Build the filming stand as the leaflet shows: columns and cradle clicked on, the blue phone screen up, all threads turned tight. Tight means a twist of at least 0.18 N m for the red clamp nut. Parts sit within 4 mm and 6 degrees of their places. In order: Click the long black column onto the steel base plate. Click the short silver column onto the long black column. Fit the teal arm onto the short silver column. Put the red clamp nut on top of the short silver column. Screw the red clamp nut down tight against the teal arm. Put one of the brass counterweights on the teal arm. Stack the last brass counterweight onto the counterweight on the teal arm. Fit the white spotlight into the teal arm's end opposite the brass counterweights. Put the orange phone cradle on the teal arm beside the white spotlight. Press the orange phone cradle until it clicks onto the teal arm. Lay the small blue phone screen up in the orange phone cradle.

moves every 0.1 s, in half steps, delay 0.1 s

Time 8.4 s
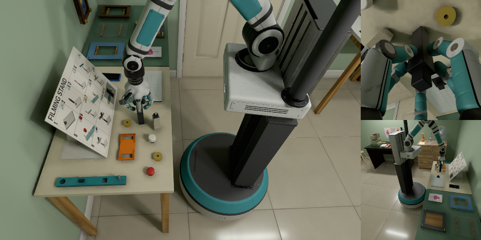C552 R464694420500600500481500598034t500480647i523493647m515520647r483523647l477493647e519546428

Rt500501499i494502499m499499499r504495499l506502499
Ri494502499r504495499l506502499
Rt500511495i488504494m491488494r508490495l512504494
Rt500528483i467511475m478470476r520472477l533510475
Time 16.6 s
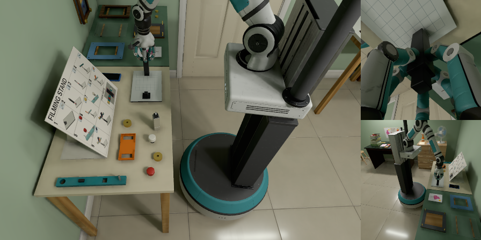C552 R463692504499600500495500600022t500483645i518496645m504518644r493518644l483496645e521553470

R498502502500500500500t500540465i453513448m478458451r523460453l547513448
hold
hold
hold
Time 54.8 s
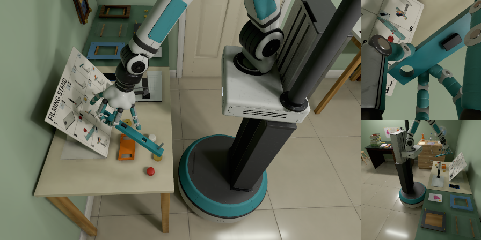C552 R449660380460590484468470410026t500474645i597469642m509516644r493517644l411471645e542530418

R526466588494534494500m497467478r500466479
R524468589494534494500
R522472589494536494500
R518474591496536494500t500543464m498466479r499466480
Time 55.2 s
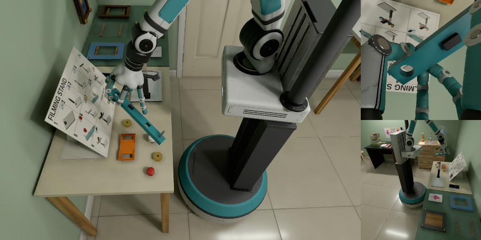C552 R454654399460591489445467423026t500473645i597469642m509516644r492516644l411471645e552526425

R516476593496534496500
R516478593494534496500
R514480593494536496500m500466479r498466481
R512484591496536494500
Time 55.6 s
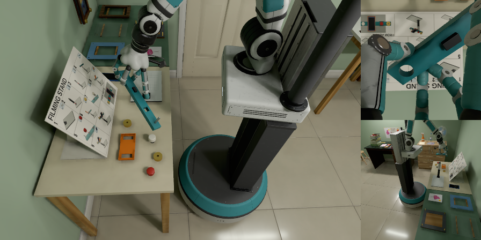C552 R457649419460592496427466442026t500473645i597469642m509516644r492516644l411471645e559524429

R512486587497532490500
R509486582497530484500
R507488578497530478500
R507490576496530476500
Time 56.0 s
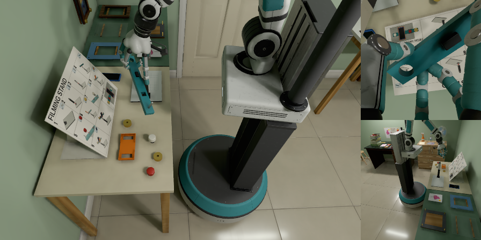C552 R459647437468595502412471462026t500472645i597469642m509515644r492515644l411471645e558524432

R509492576494528476500
R509494578494528476500
R512496583494526474500
R512498589494524474500
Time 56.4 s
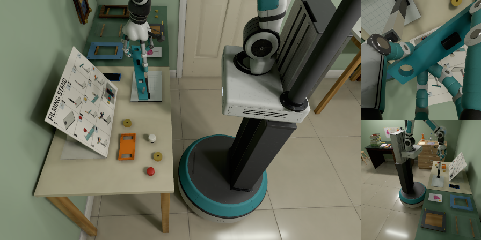C552 R461646453486599503402487482026t500472645i597469642m509515644r492515644l411471645e551526436

R514502591495518478500
R516508583495510484500
R514518557
R508524530
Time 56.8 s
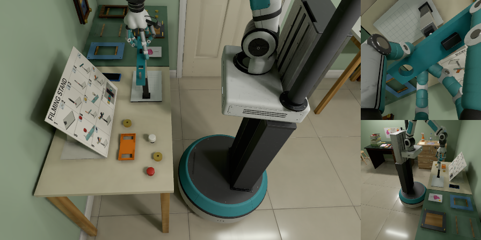C552 R464647470500600500400500493026t500472645i597469642m509515644r492515644l411471645e545529441

R505516510
Rt500544463r497467481
R502498500
hold
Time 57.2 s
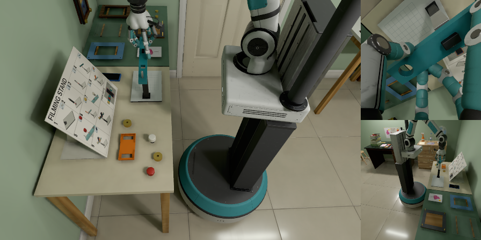C552 R465650474501600500400501493026t500472645i597468642m509515644r492515644l411471645e543530443

hold
hold
R502498500
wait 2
R502500500496500500500
R500504502490502501500
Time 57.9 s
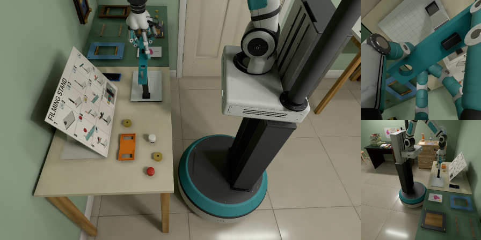C552 R465651473501600500400501493026t500472645i597468642m509515644r492515644l411471645e543530443

R496506504486502499500
R496506506482502497500
R496506504482502499500
R500508504
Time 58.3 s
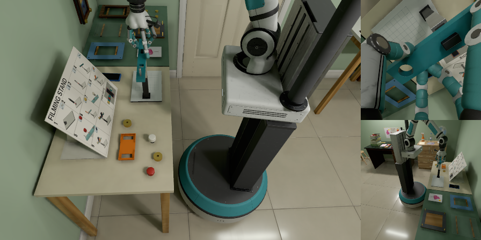C552 R463653474502599488400501495026t500472645i597468642m509515644r492515644l411471645e539532447

R502508502
R504508500
R502510500
R502512500
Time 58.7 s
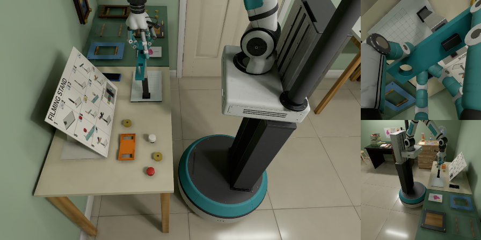C552 R463655474501599487400501495026t500472645i597468642m509515644r491515644l411471645e538533448

R502512500
R502510500
R502512500
R502514500t500545463m501468481
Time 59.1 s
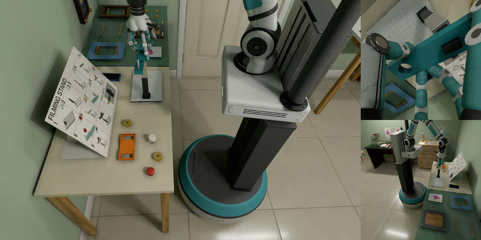C552 R463657474501599487400501495026t500472645i598468641m509515643r490514644l411471645e537534448

R502496500500500500500
hold
hold
hold
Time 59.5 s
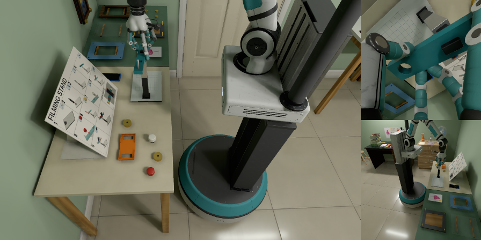C552 R463656474501599486400501495026t500472645i598468641m509515644r490514644l411471645e537533448

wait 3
R504504500
R504508500
R502510500
R502510500
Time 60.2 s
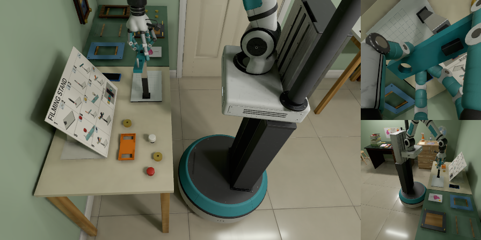C552 R463657474501599486400501495026t500472644i598468641m509515643r490514644l411471645e536534449

R502510500
R502512500502500500500
R502514500t500545462m502469482r501468480
R502514500
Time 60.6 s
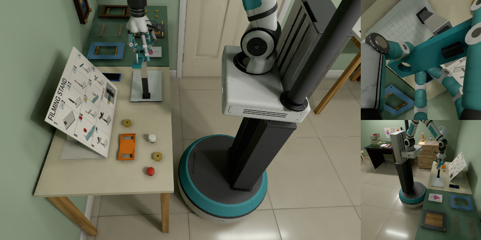C552 R463658474502599486400501494026t500471645i598466641m508514643r489514645l411471645e535534449

R502514500
R502514500
hold
Rm503469483r503469479
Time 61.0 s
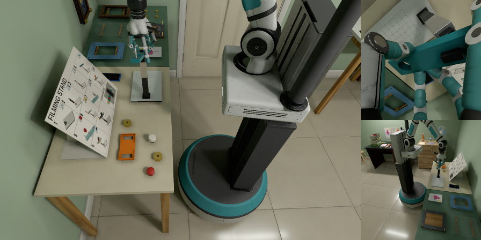C552 R463660474502599486400501494027t500471644i598466641m508514643r488513645l411471645e535535449

hold
hold
R502490500508500501500
R502476502516498503500
R502466504522498505500
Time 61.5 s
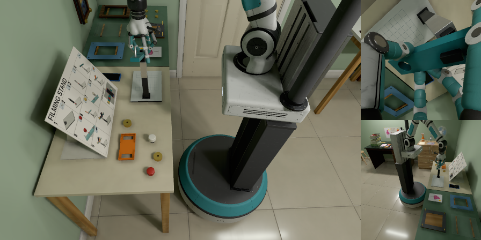C552 R463659474501599489400501494027t500471644i598466641m508514643r488513645l411471645e537533448

R502466506524498504500
R503468510524498502500
R501472512524496502500
R501478514524496502500
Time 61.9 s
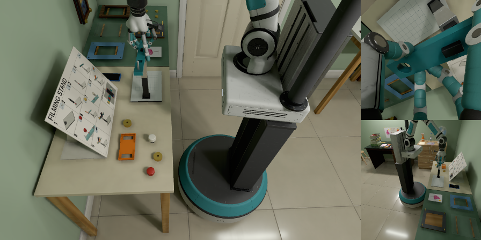C552 R463653476499600507400499492027t500471644i598468641m509514644r488513644l411471645e542530443

R501482514524496502500
R501486518524498502500
R501488520522498503500
R501492520520498503500
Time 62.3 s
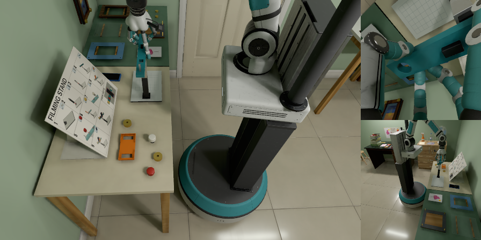C552 R463650480497597523401499490027t500471644i598468641m509514644r488513644l411471645e544529440

R501494516518498503500
R501496510510498501500
hold
R502498502500500500500
